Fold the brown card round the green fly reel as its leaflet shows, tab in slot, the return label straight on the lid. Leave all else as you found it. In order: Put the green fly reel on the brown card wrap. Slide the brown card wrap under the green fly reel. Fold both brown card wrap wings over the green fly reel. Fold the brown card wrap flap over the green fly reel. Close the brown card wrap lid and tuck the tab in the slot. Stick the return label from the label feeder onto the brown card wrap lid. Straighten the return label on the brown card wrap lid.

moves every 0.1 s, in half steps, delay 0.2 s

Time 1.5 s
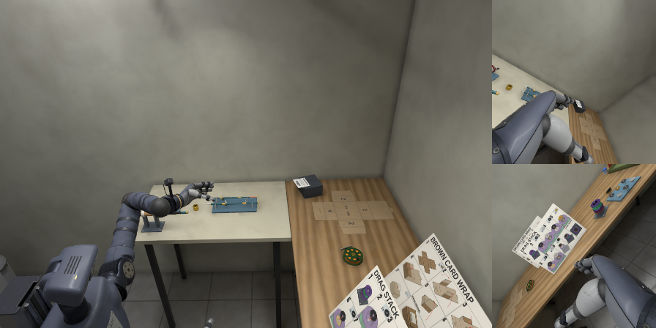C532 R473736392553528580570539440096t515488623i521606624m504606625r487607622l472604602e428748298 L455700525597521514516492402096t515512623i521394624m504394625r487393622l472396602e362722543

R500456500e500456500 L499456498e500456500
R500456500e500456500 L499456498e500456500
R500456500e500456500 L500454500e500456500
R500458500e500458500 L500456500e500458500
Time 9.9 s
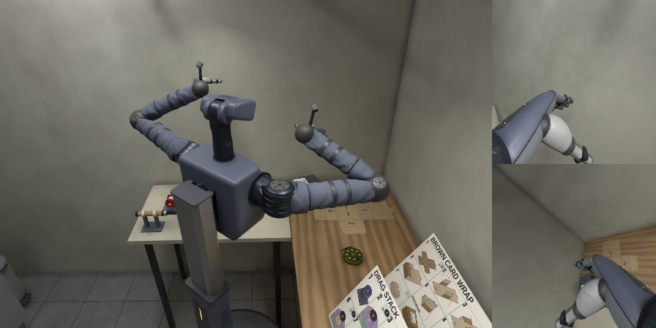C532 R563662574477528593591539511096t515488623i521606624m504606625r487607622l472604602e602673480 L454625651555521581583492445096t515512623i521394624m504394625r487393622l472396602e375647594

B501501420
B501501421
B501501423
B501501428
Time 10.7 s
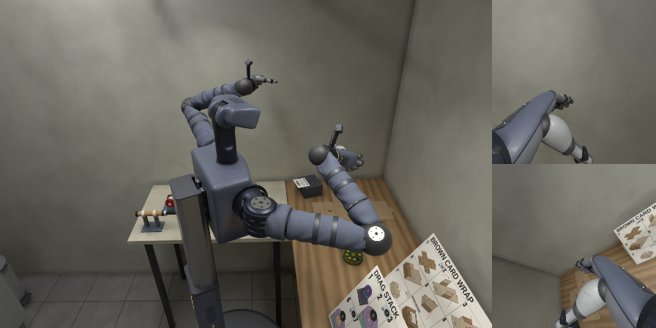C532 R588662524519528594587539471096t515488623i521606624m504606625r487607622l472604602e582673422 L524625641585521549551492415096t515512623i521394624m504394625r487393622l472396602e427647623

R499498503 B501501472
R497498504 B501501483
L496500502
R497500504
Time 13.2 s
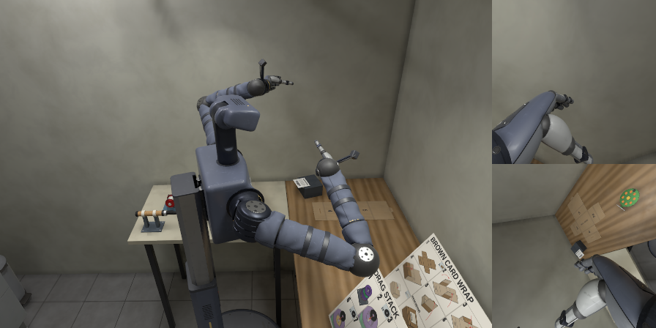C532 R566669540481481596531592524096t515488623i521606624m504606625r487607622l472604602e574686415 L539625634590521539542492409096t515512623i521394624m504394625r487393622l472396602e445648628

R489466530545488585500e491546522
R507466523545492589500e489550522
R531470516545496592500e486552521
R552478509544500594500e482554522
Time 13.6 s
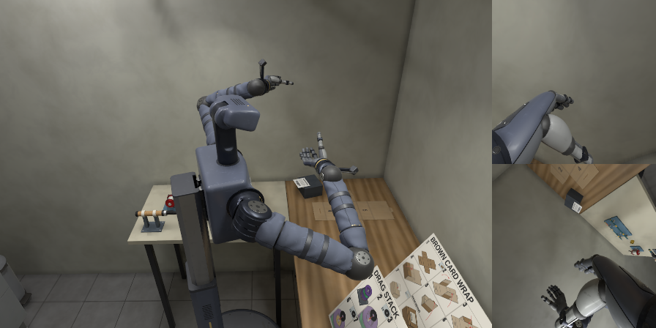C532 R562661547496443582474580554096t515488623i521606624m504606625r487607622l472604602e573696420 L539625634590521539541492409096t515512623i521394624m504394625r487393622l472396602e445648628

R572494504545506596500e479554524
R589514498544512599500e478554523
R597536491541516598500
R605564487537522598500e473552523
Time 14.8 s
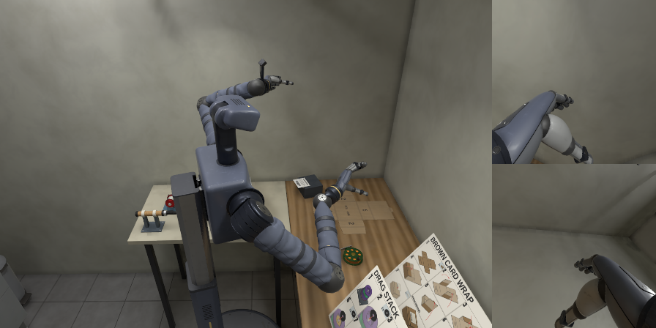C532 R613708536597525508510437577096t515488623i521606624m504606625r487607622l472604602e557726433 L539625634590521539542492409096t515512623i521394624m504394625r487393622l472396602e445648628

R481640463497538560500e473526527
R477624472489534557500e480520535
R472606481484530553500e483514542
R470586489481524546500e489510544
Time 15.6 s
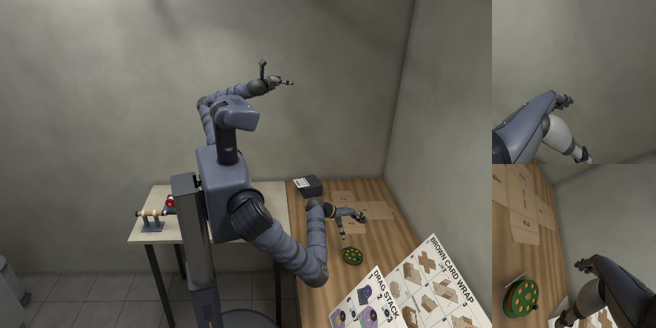C532 R602760523545582464578483560096t515488623i521606624m504606625r487607622l472604602e548735446 L539625634590521539542492409096t515512623i521394624m504394625r487393622l472396602e445648628

R483520497494504514500e496502513
R491510500496502509500e498502510
Re500500504
hold
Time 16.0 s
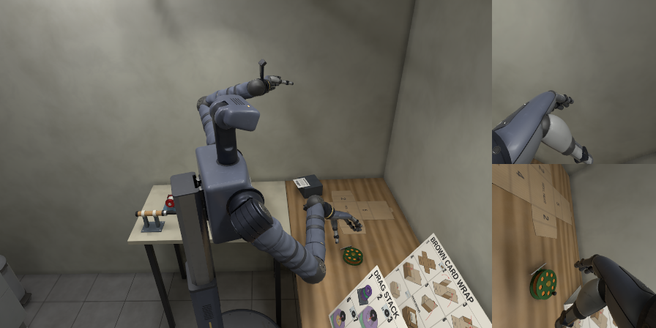C532 R596766522531585457582499557096t515488623i521606624m504606625r487607622l472604602e547736450 L539625634590521539542492409096t515512623i521394624m504394625r487393622l472396602e445648628

hold
R499500498
L500500500
L501502502499502503500
L505508504501502506500
L507512510500504509500
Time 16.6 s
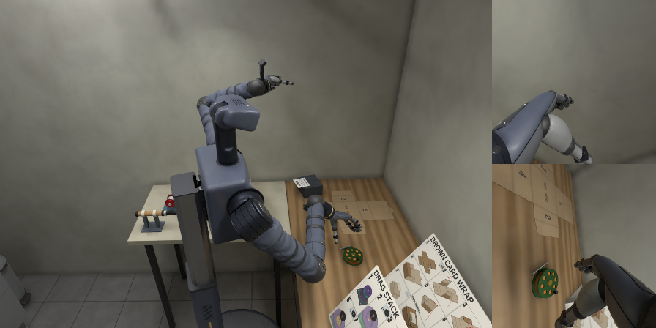C532 R596766522530585456582500557096t515488623i521606624m504606625r487607622l472604602e546736451 L539625634590521539541492409096t515512623i521394624m504394625r487393622l472396602e445648628

L511518512500506513500
L514524515500508518500
L518528518501510520500
L519534520503512523500
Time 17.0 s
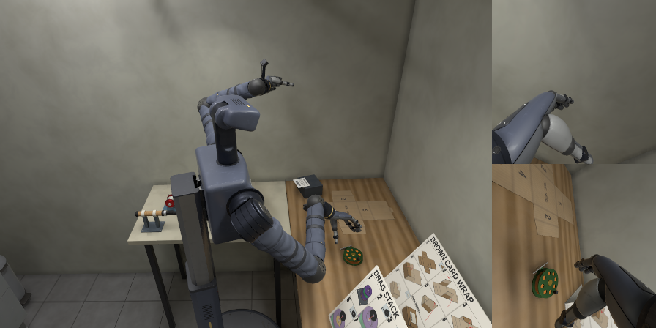C532 R596766522530585456582500557096t515488623i521606624m504606625r487607622l472604602e546736451 L541628636589527537539495408096t515512623i521394624m504394625r487393622l472396602e446650628

L521540523503514528500
L523546524504518529500
L528552524504520529500
L531558525503524532500
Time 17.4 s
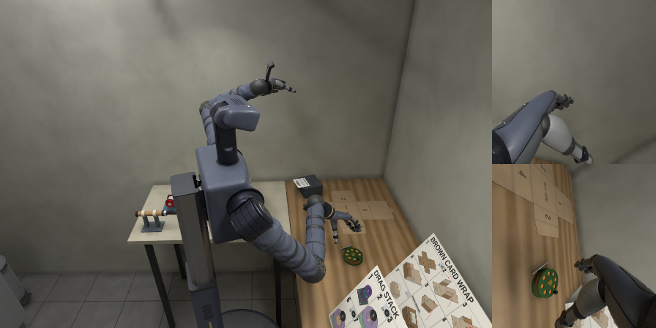C532 R596766522530585456582500557096t515488623i521606624m504606625r487607622l472604602e546736451 L545636640586542529531502405096t515512623i521394624m504394625r487393622l472396602e448656630

L531564525505526536500
L531572522507530537500
L534578519509532536500
L538582517512536537500e521554503
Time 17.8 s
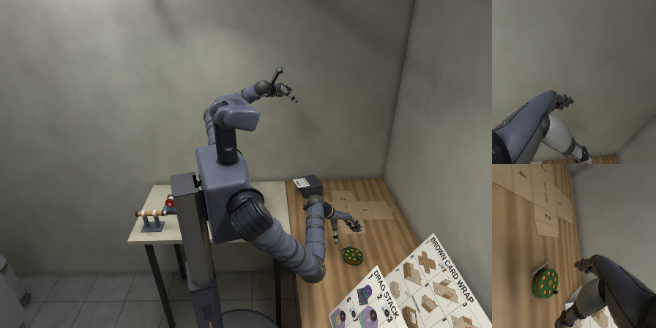C532 R596766522530585456582500557096t515488623i521606624m504606625r487607622l472604602e546736451 L551649645577561516512511401096t515512623i521394624m504394625r487393622l472396602e451666632

L539586514514538536500e527554500
L540590509514542536500e530560498
L540596504515544535500e531562495
L543598501516548532500e534562492
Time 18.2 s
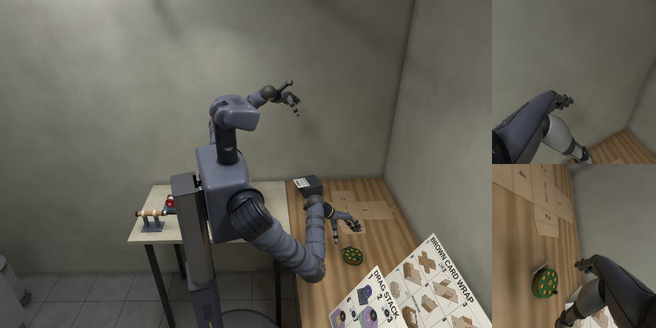C532 R596766522530585456582500557096t515488623i521606624m504606625r487607622l472604602e546736451 L558667648561579504482518403096t515512623i521394624m504394625r487393622l472396602e457678633

L545602495518550531500e535562489
L544602489521550528500e533560485
L544604484522552525500e534560483
L545604477523554524500e537558479
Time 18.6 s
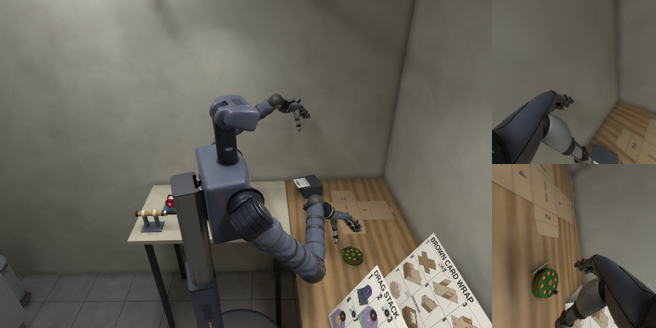C532 R596766522530585456582500557096t515488623i521606624m504606625r487607622l472604602e546736451 L566689648539592496446519418096t515512623i521394624m504394625r487393622l472396602e464691631

L546602472524556521500e537556476
L546600467525556519500e536554475
R500500500 L546598463525554514500e536552473
L545592457526554511500e536550468
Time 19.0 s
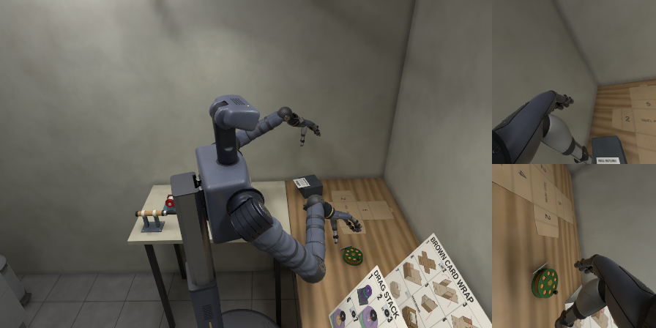C532 R596766522530585456582500557096t515488623i521606624m504606625r487607622l472604602e546736451 L575712644521598500415518450096t515512623i521394624m504394625r487393622l472396602e472703627

L543588453527554509500e535546467
L544584450528552506500e533542468
L543580447527550504500e533540468
L540572446526548502500e532536466
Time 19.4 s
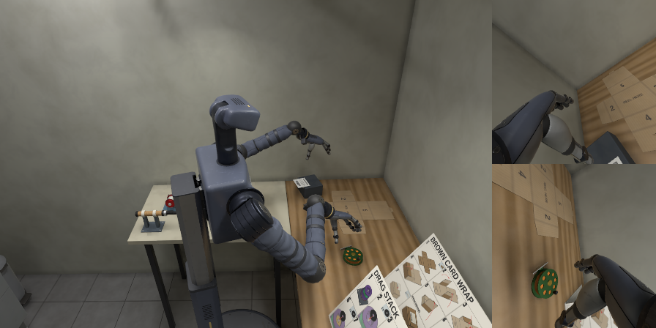C532 R596766523530585456582500557096t515488623i521606624m504606625r487607622l472604602e547736451 L585732635513598512401515491096t515512623i521394624m504394625r487393622l472396602e480714620

L540566446523546502500e530532467
L537560445522544500500e528528468
L535554446521540498500e527526468
L532548448521536498500e523524470
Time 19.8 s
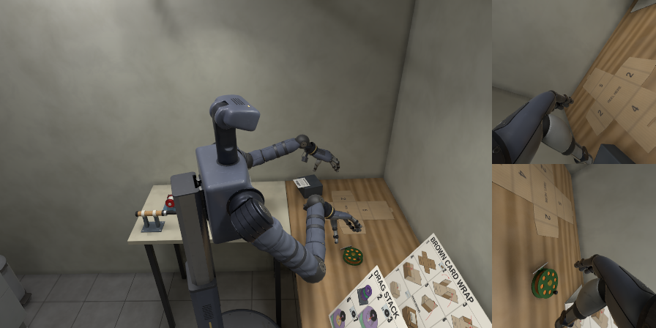C532 R596766522530585456582500557096t515488623i521606624m504606625r487607622l472604602e547736451 L594748624517595525405510529096t515512623i521394624m504394625r487393622l472396602e487722613

L528542450521534496500e521520471
L526536453518530495500e519518475
L520532460514526497500e516514478
L518524464512522496500e515512481
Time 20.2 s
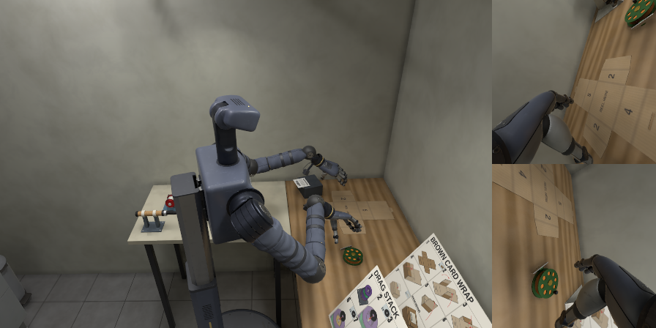C532 R596766522530585456582500557096t515488623i521606624m504606625r487607622l472604602e547736451 L602759613527590533417504555096t515512623i521394624m504394625r487393622l472396602e492727607

L516518469510518497500e512508483
L511516477508514498500e509506487
L507510483505510497500e504506491
L503506489504506498500
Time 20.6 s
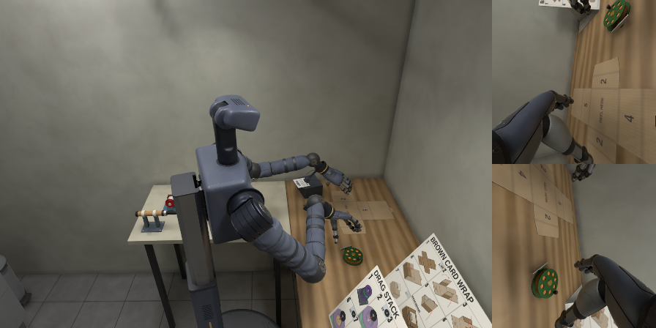C532 R596766522530585456582500557096t515488623i521606624m504606625r487607622l472604602e547736451 L606764606535586537427500569096t515512623i521394624m504394625r487393622l472396602e495729602

hold
hold
hold
R498522510 L500538500
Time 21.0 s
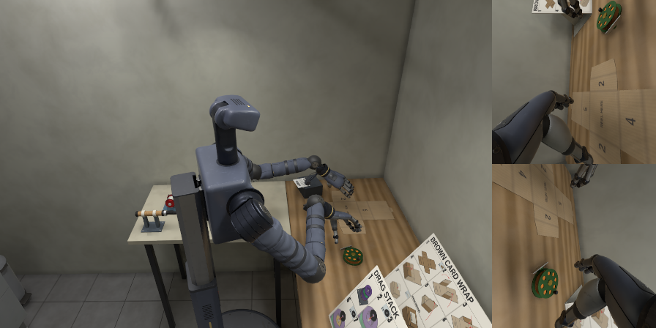C532 R596766522530585456582500557096t515488623i521606624m504606625r487607622l472604602e547736451 L607766603538585537431499572096t515512623i521394624m504394625r487393622l472396602e496730601

R499544521500498500500 L502572499
R498552526499496498500 L501558497
R498548526501496497500
R498530514
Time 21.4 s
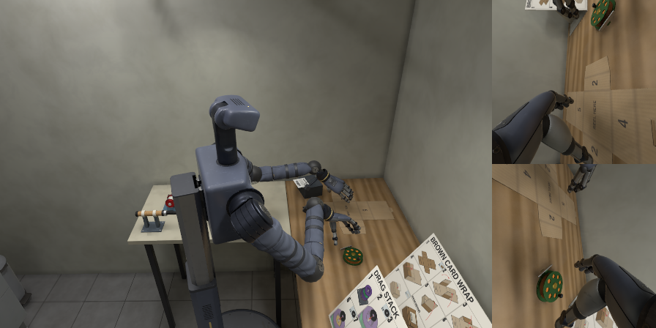C532 R596772525531585456582500558096t515488623i521606624m504606625r487607622l472604602e545737453 L607775603537585537431499572096t515512623i521394624m504394625r487393622l472396602e496732599

R497510504
L499500498
hold
hold
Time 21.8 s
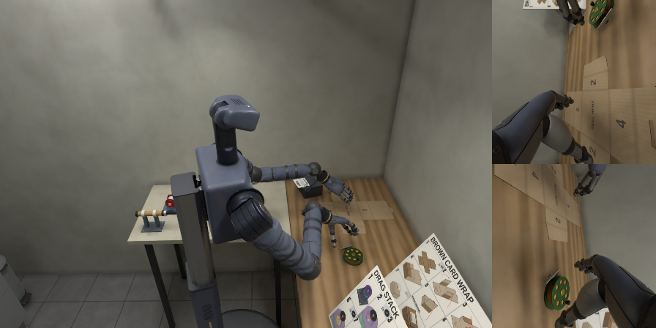C532 R596777528532585457581499559096t515488623i521606624m504606625r487607622l472604602e544737455 L607776603538585537431499572096t515512623i521394624m504394625r487393622l472396602e496732599

hold
Lm500501500
Li498500500m500515500r500508501l500501501
Li496500500m500547485r500538496l502520507
Li495500500m501554465r502562471l505552498
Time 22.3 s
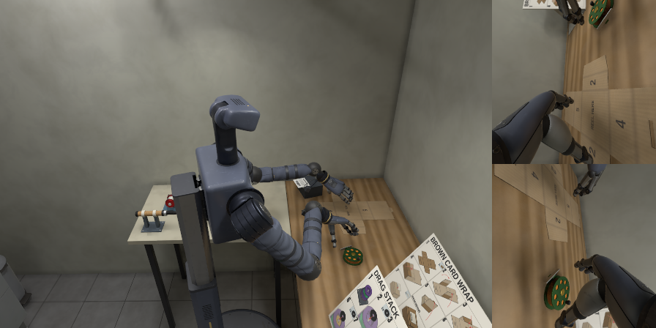C532 R596777528532585457581499559096t515488623i521606624m504606625r487607622l472604602e544737455 L607776603538585537431499572096t515512623i521394624m504395625r487393622l472396602e496732599

Lm502539454r502551451l507561471
Li498500500m502516466r503523453l505538452
Ll502511465
Ll500499484
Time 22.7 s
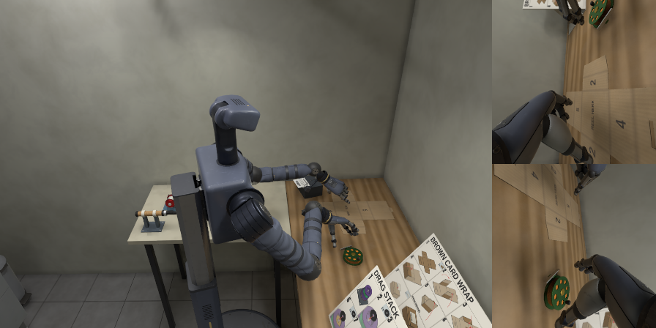C532 R596777528532585457581499559096t515488623i521606624m504606625r487607622l472604602e544737455 L607776603538585537431499572072t515512623i516396624m505454584r490459582l478459587e496732599

Lr500500498
Rm500499500 Lr500500499
Ri498500500m500485500r500492501l500498501 Ll500500499
Ri496500500m500453485r500462496l502480507
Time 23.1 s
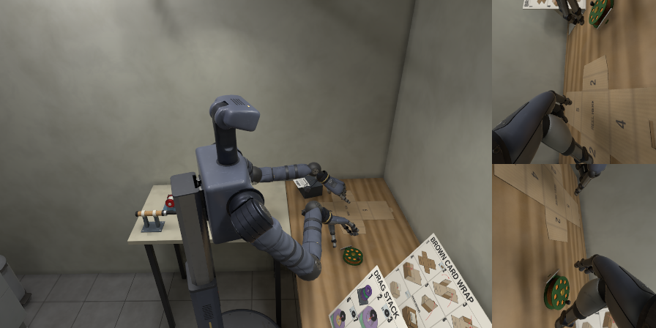C532 R596777528532585457581499559096t515488623i521606624m504606625r487607622l472604602e544737455 L607776603538585537431499572072t515512623i515394624m506457575r490459567l479461561e496732599

Ri495500500m501446465r502438471l505449498
Rm502461454r502449450l507439471
Ri498500500m502484466r503477453l505461452
Rl502488465
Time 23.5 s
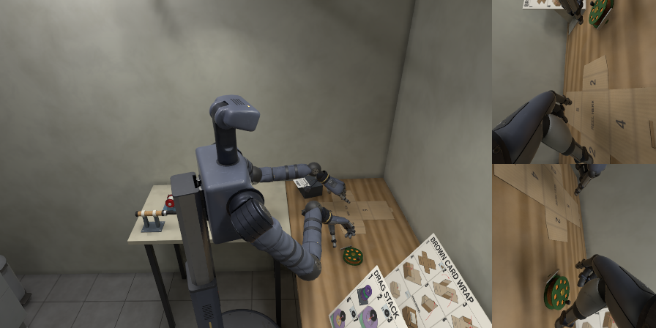C532 R596777528532585457581499559076t515488623i517605624m505552599r488551604l475563606e544737455 L607776603538585537431499572072t515512623i515394624m506457575r490459567l478461560e496732599

Rl500501484
Rr500500498
R513514491r500500499l500501497
R536538475
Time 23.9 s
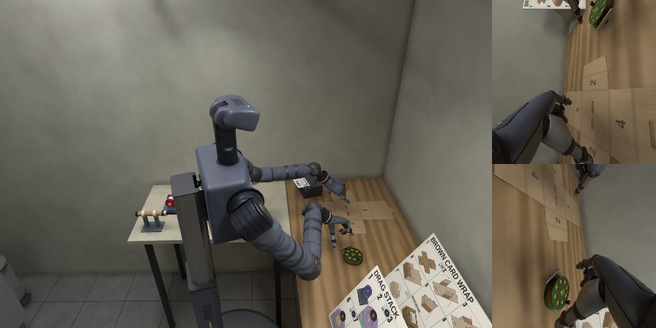C532 R596777528532585457581499559072t515488623i515606624m506543575r490540567l479539562e544737455 L607776603538585537431499572072t515512623i515394624m506457575r490459567l478461560e496732599

R548560462
R545572457
R533564463e503500480
R518544478
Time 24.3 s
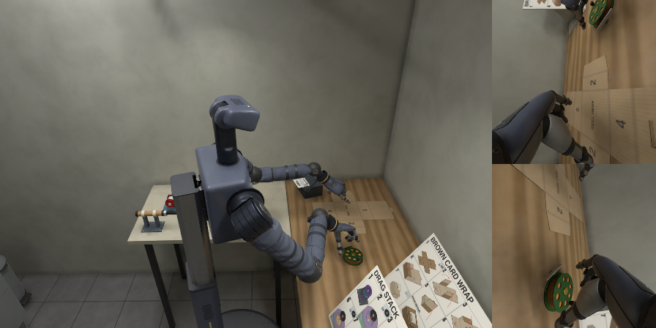C532 R603787522532585457581499559072t515488623i515606624m506543575r490540567l478539560e544738452 L607776603538585537431499572072t515512623i515394624m506457575r490459567l478461560e496732599

R508522489
R502508495
hold
hold
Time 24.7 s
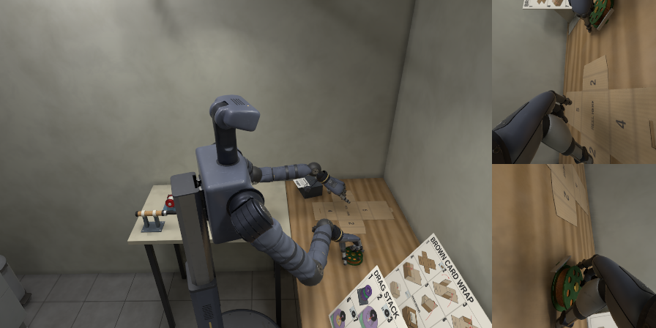C532 R607795518532585457581499559072t515488623i515606624m506543575r490540567l478539560e544738450 L607776603538585537431499572072t515512623i515394624m506457575r490459567l478461560e496732599

Rt500504501i500496501
Rt500512502i500489502
Rt500511501i500487501
Rt500511499i500487495
Rt500501500i500493496
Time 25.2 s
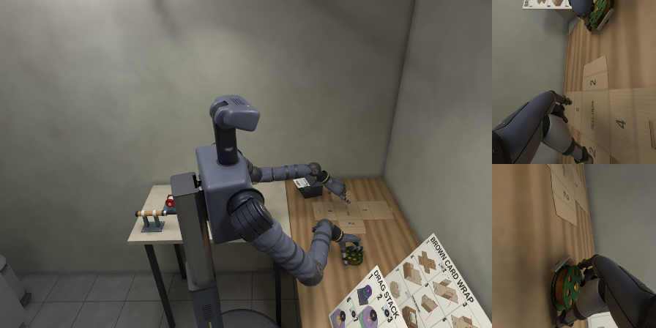C532 R607795518532585457581499559063t515493624i515600625m506543575r490540567l478539560e544738449 L607776603538585537431499572072t515512623i515394624m506457575r490459567l478461560e496732599

Rt500506502i500497503m500500498r500500498l501500499
Rt500515502i500492505m500500497r500500497l501500497
Rt501521501i501483503m500500497r500500497
Rt501519501i501480501m500500497r500500497l501500497
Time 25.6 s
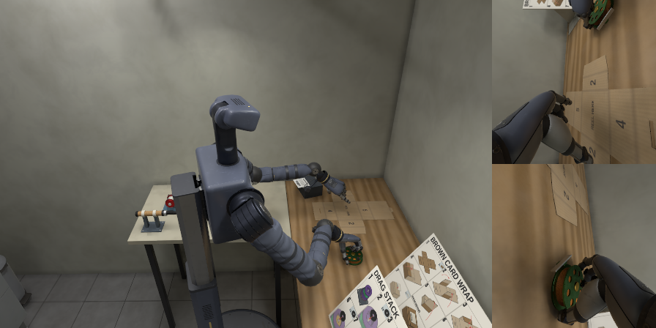C532 R607795518532585457581499559052t515500625i515590624m506543574r490540566l479539559e544738449 L608776603538585537431499572072t515512623i515394624m506457575r490459567l478461560e496732599

Rt501520500i501478500m500500497r500500497
Rm500500497r500500497l500500498
Rm500500497r500500497l500500498
hold
R499498498i501481500m500500497r500501497l500501498 L504502503
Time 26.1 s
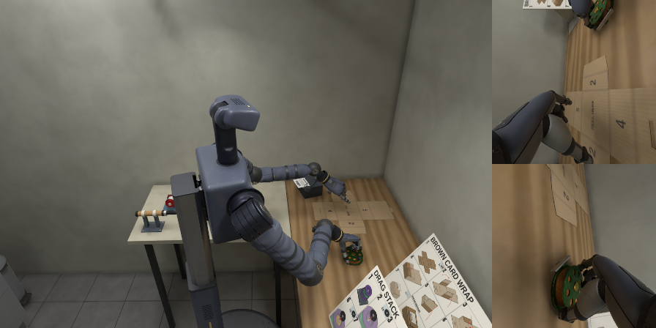C532 R607795518532585457581499559049t515502625i515589626m506544568r491540560l479539554e544738449 L607776603538585537431499572072t515512623i515394624m506457575r490459567l478461560e496732599

R500484500 L521520514
R500466500m500500497l500501498 L538540526500502500500
R501456502t501520500m500501498r499501498 L547552530
R500454500 L548554532
R502454499 L539558527
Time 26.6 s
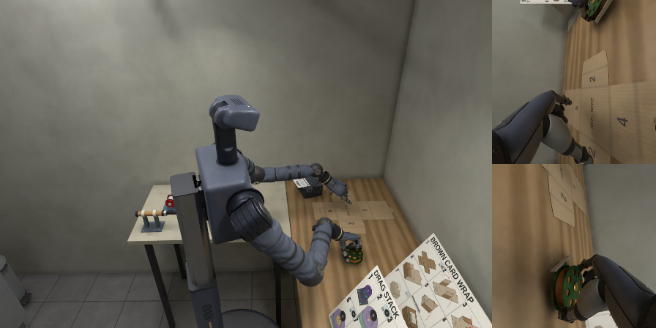C532 R607791518532585457581499559049t515502625i516589626m506544565r491541557l479540552e545737449 L612780606538585537431499573072t515512623i515394624m506457575r490459567l478461560e501731597

R502458499m500501499r500502499l500501499 L526560520
R498474501 L512550510
L504534503
R498498501 L500518500
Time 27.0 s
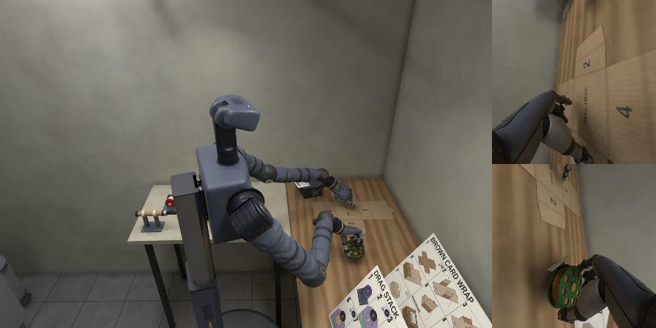C532 R607782518532585458581499559051t515501625i516589626m506545563r490542556l478541551e546736447 L620793612538585537432499573072t515512623i515394624m506457575r490459567l478461560e516725591

hold
hold
hold
Li503501501
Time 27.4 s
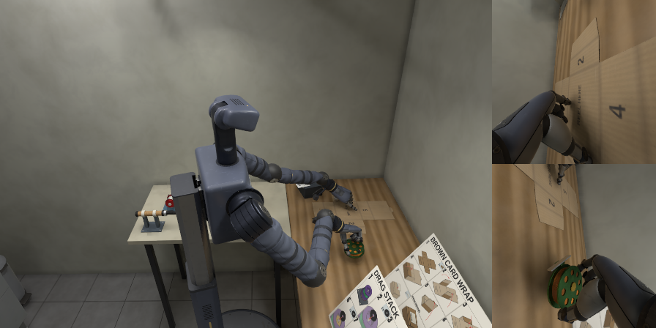C532 R606781518532585457581499559051t515501625i516589626m506545563r490543555l478542551e547736447 L621796612539585537432499573072t514513623i514394623m506457575r490459567l478461560e520723588

Lt502499501
R503500501
Lt502498501
Lt502498501i503501501
hold
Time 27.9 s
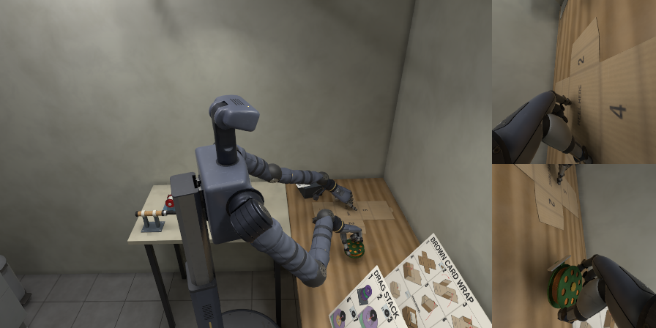C532 R607781518532585457581499559051t515501625i516589626m506545563r490543555l478542551e547736447 L621796612539585537432500573072t514513623i514394624m506457575r490459567l478461560e520723588

hold
R495500496501498502500 L484510481t502498501i503501501
R490500489501496502500 L469512462t503498501
R487500484500494500500 L459512451
R485500483500494500500 L458512448499502503500i504501501
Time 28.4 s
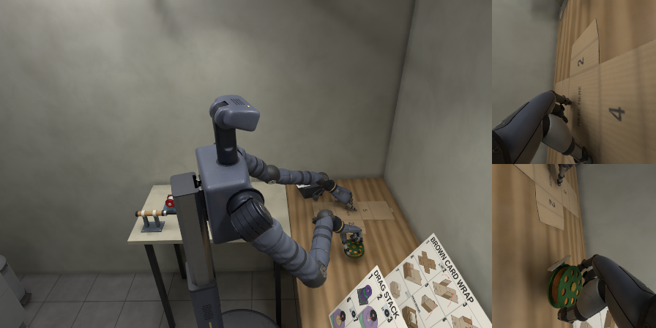C532 R606781517532585458580500560051t515501625i516589626m506545563r490543555l478542551e547736447 L619796610539584537431500573072t514512623i514394623m506457575r490459567l478461560e518725588

R487500484500494500500 L459512447
R489500483500494500500 L460512448i504501501
R487500484500494500500e502498472 L461512450t505499501i505501501
R487500484498494501500 L460510448
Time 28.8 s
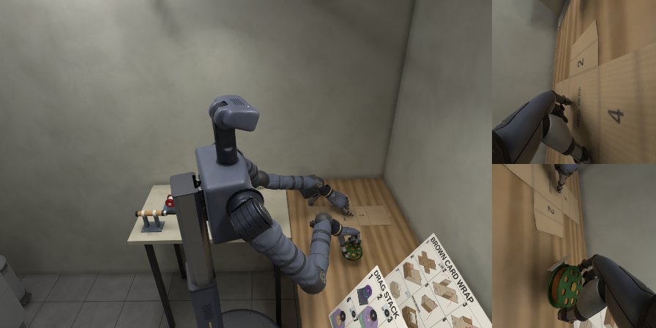C532 R603781514534585460577499563051t516501625i516589626m506545563r490543555l478542551e545737441 L612796600539584537432500573072t514512623i514394624m506457575r490459567l478461560e505734590

R487500484498494501500 L460512448
R487500484500494500500 L459512451
R488500486500494500500 L458512449
R487500484500494500500 L458512449t505498501
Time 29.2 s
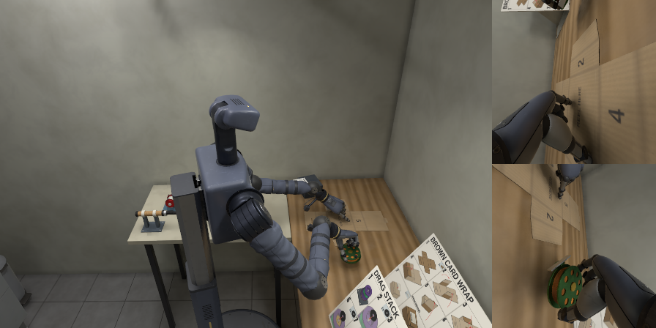C532 R600781510536585461574500567051t516501625i516589626m506545563r490543555l478542551e545737435 L605796590539584537432500573072t514512623i515394624m506457575r490459567l478461560e495739589

R486500485500494500500 L460512448
R487500484500494500500 L460512448
R488498486500494500500 L460512448
R489500483501494502500 L460512448499500503500
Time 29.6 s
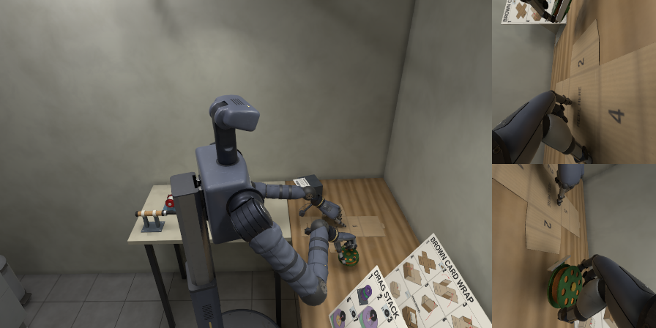C532 R598781507538585462571499570051t516501625i516589626m506545563r490543555l478542551e544737430 L598796580539584537432500573071t514512623i515394624m506457575r490459567l478461560e487743586

R487500484501494502500t501522500i500482500 L460512448t506499500
R487500484500494500500 L459512451i503502501e465518466
R486500487500494500500 L459512451
R489500483500494500500 L458512449t508498501
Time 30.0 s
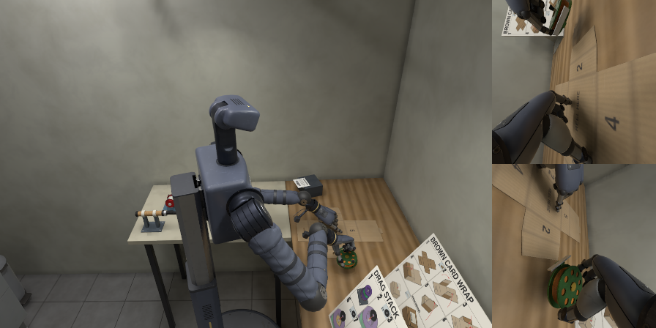C532 R595781503539585464568499573051t516501625i515589626m506545563r490543555l478542551e543737425 L591796570540584537432500573072t514513623i516394624m506457575r490460567l478461560e480746581

R487498484500494500500 L460512448t509498501
R487500484500494500500 L460512448
R487500484500494500500 L460512448t508497501
R487500484498494501500 L458512449
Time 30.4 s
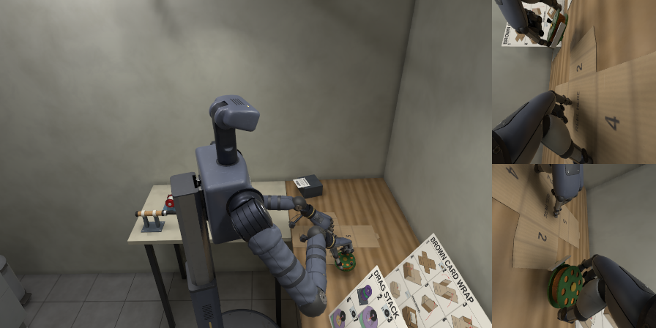C532 R592781500541585466564499576051t516501625i515589626m506545563r490543555l478542551e541736419 L584796560540584537432500573072t515513622i515395624m506457575r490459567l478461560e473749575

R488500486500494500500 L458512449t509497502
R487500484500494500500 L458512449e468504476
R487500484500494500500 L458512449t508496502e470500486
R487500484501494502500 L461512450e471500483
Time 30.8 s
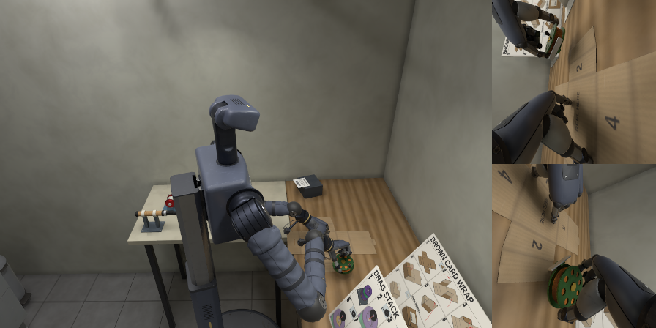C532 R589781497543585468561499579051t516501625i515589626m506545563r490543555l478542551e540735414 L576796550540584537432500573072t515513623i515395624m506457575r490459567l478461560e466751568

R487500484501494502500 L467512458e477500485
R487500484500494500500 L473510469e483500493
R488498486500494500500 L482506482i504501501
R487498484500494500500 L490498494
